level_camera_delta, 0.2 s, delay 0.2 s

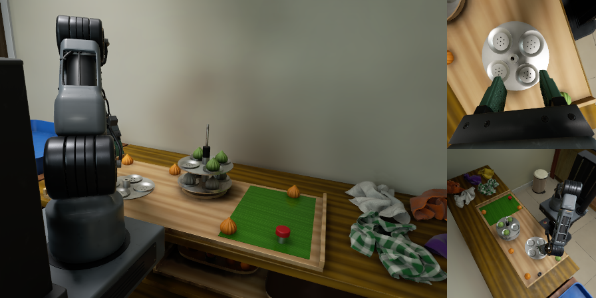R -355 342 942, 37 90 -24, -55 1 -83, 58. Base. Camera 466, 2 30 95, 100 -7 0

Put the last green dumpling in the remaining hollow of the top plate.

R408524476496470495500 B500500500
